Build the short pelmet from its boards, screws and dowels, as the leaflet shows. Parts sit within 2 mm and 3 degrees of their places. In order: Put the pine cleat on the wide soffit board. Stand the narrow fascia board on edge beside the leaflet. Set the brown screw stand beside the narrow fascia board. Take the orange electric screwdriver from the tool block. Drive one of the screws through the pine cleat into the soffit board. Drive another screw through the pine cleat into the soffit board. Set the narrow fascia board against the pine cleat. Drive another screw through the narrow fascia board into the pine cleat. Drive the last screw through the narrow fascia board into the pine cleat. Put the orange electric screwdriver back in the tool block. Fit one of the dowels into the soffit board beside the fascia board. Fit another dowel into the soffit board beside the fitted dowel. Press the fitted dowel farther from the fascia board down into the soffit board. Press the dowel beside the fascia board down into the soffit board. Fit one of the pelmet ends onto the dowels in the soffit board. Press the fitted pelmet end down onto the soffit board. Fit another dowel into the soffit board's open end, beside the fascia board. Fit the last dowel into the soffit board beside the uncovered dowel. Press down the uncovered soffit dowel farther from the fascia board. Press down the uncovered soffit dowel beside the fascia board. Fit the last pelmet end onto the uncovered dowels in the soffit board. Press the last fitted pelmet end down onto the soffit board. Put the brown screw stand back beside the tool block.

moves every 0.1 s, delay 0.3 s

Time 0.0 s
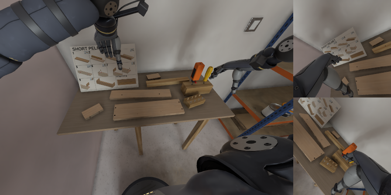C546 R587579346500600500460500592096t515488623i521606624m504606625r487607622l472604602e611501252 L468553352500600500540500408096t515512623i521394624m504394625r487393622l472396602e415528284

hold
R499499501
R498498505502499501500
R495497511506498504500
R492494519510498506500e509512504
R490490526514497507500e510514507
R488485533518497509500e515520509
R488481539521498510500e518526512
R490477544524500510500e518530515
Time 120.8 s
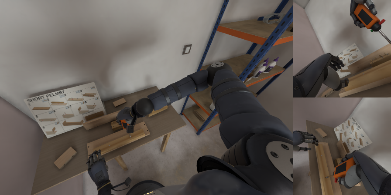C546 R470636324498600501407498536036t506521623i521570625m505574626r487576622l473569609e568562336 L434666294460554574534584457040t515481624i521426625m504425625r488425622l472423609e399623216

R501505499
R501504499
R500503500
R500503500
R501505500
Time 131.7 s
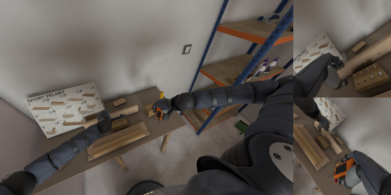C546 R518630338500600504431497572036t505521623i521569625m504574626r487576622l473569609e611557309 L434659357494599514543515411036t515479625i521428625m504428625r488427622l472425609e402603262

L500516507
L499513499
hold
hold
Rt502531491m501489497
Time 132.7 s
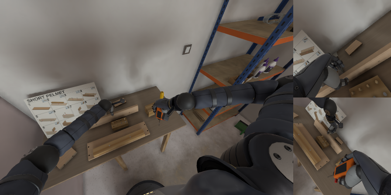C546 R518630338500600503431497572036t505521623i522569625m505574626r487576622l473569609e611557309 L434664368500600500542500409036t515478625i521428625m504428625r488427622l472425609e412599272

Rt502534489i499484495m500488496 L500515500
L501514500
L500511500
L499506499
hold
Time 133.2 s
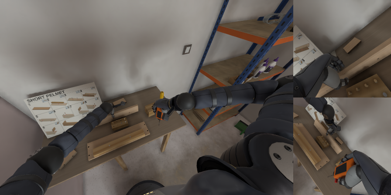C546 R518630338500600503431497572035t504521623i522569625m505574626r488576622l473569609e611557309 L434671368500600500542500409036t515478625i521428625m504428625r488427622l472425609e417602272

L500500500
hold
Rt504534489
hold
hold
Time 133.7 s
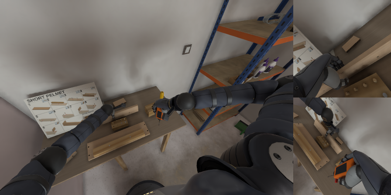C546 R518630338500600503431497572035t504521623i522569625m505574625r488576622l473569609e611557309 L434674368500600500542500409036t515478625i521428625m504428625r488427622l472425609e418602272

Lt500494500i500504500m500505500r500506500l500504500
hold
Li500504500m500505500r500506500l500504500
Lt500495500i500504500m500505500r500506500l500505500
Lt500496500i500504500m500505500r500506500l500505500
Lt500495500i500504500m500505500r500506500l500505500
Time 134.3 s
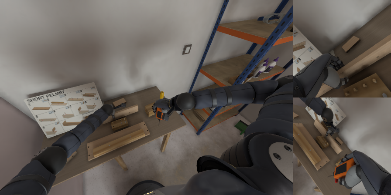C546 R518630338500600503431497572035t504521623i522569625m505574625r488576622l473569609e611557309 L434674368500600500542500409027t515474625i521431625m504432625r488432622l472428609e418602272

Lt500496500i500504500m500505500r500506500l500506500
Lt500495500i500504500m500505500r500506500l500506500
Lt500495500i500504500m500505500r500500499l500506500
Lt500500499i500504500m500506500r500499499l501506500
Lt500500499i500504500m500500499l501506500
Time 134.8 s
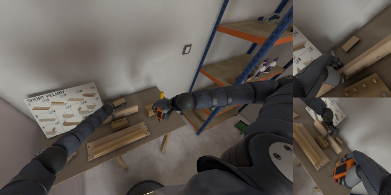C546 R518630338500600503431497572035t504521623i522569625m505574625r488576622l473569609e611557309 L434674368500600500542500409014t515468625i521437625m504440625r488441622l472437610e418602272

Li500505500l500506500
Li500505500
Rt505535489i499484495 Lt500490498i500503499m500503500l500501499
Lt503470488i499512494m501508497r500503499
Lt506455476i499520489m501513494r500505498
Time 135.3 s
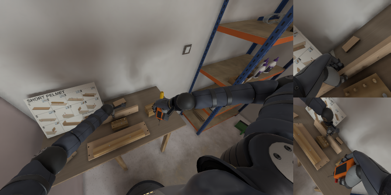C546 R518630338500600503431497572035t504521623i522569625m505574625r488576622l473569609e611557309 L434674368500600500542500409014t515470625i521442626m504441625r488440621l472445610e418602272

Lt507453471i499525487m501513493r501506498l502504499
Lt507454472m501514493l502504499
Lt507455473i501526487
Ll501504499
hold
